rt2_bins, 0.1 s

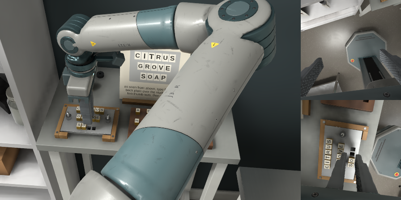R 527 -99 966, 0 0 -100, -99 -14 0, 19. L 330 162 1233, 0 0 -100, 0 -100 0, 128. Camera 6 -332 1611, 69 9 -72, 19 -98 6

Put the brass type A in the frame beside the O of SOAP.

0 136 116 130 128 128 128 217 128 128 128 128 128 128 0
